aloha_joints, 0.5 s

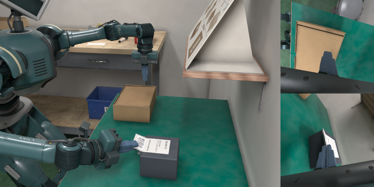R joints 50 76 -61 83 -18 39 -163, 563 -370 87, 68 69 -25, 36 -2 93, 0. L joints 98 23 -86 75 96 -98 -37, 534 104 131, 0 -1 -100, 100 0 0, 0. Torso joints 273. Base. Camera 698 -1087 568, -14 91 -39, 99 15 -1
[1.713, 0.399, -1.501, 1.316, 1.669, -1.714, -0.643, 0.00, 0.875, 1.324, -1.060, 1.456, -0.307, 0.680, -2.848, 0.00, 0.273, 0.000, 0.000, 0.000]

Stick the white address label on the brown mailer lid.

[1.713, 0.399, -1.501, 1.316, 1.669, -1.714, -0.643, 0.00, 0.945, 1.426, -1.050, 1.677, -0.407, 0.588, -2.655, 0.00, 0.273, 0.000, 0.000, 0.000]
